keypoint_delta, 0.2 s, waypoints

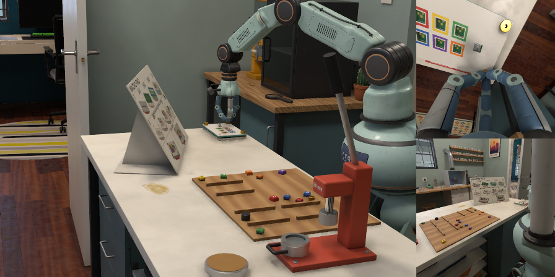R 89 547 2316, 0 100 0, -15 0 99, 3, tips 0 -9 146, 9 3 146, -7 5 146. Base. Camera 590, 1 26 96, 100 -2 0

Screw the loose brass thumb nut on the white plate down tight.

R499510501488499495515499500t500500500i500502501m498500501 B500500500
